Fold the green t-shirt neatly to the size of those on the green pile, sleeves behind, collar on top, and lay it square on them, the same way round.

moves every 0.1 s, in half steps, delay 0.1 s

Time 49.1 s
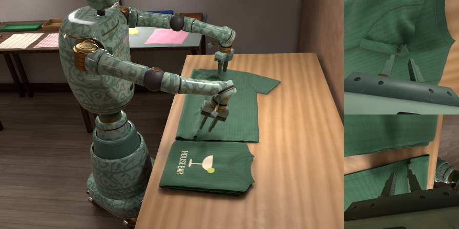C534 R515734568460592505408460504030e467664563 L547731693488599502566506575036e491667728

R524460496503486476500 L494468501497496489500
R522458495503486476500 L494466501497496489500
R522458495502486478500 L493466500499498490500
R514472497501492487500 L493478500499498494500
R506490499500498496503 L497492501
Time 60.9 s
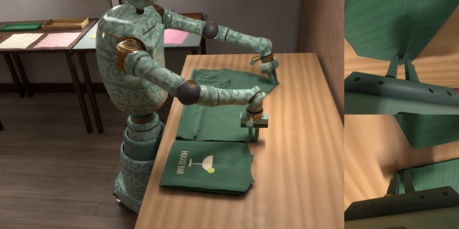C534 R566747558500600500401500516013e500668538 L616746676529593476564500577018e534677712

R491500499 L497504501500500500493
L497504498502500501493
L497504498
hold
hold
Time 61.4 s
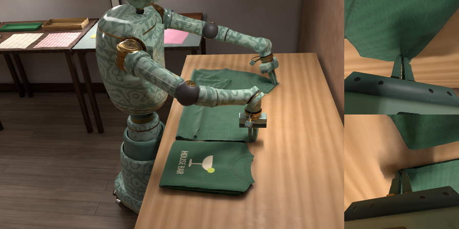C534 R565747558501600500401501516005e499668537 L616746676529593476564500577004e534677713

hold
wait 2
R497496501 L490492501502498501500
R494492501 L485482502503496499500
R492488502 L482474506504494498500
R492484502 L481472505504494500500
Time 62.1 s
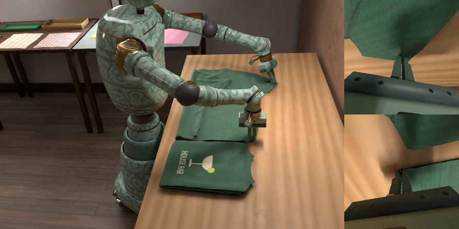C534 R564746558500600500401500516005e499668536 L614744676530593478563498578004e533677717

R493484500 L479468504504494500500
R493486500 L479468504506494499500
R490486501 L475466506506492499500e500478535
R487484502 L472464507507492500500
R487482502 L470460507507490500500
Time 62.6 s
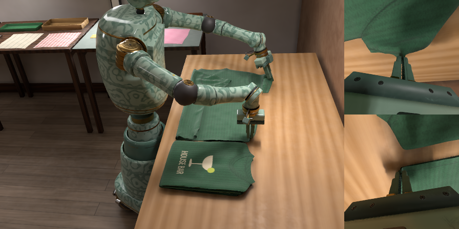C534 R562742558501600500401501516005e498665534 L608735677532593485557493582004e532674726

R487482502 L465460507507490500500
R485482502 L464456506507488500500
R483482501 L460454508507488500500
R482482503 L455450508502486501500
R480482502502498501500 L450450509497484501500
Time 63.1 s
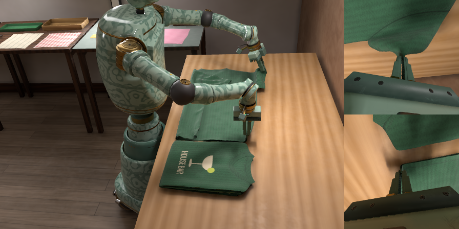C534 R559737559501600500401501516005e495663531 L599724679534594494549487586004e531668735

R479482504502496501500 L445448509493482500500
R476484504500496500500 L441448508493482500500
R475486503 L435450510492482502500
R474486505498496499500 L433456510492482502500
R472488504499496494500 L427460512492480502500
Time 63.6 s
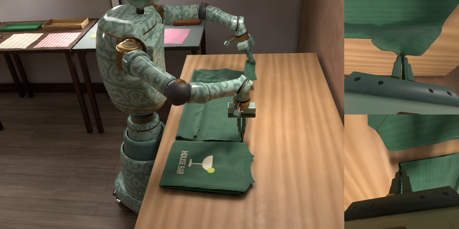C534 R553733560501600500401501513005e491660527 L584711682536593494534493594004e527662746

R472490504499496490500 L424464512490478501500
R472492504497496489500 L422472513490476501500
R475496503497494489500 L424484512492476502500
R479502504498494487500 L430508511492478502500
R482508503498494485500 L435530510491478504500
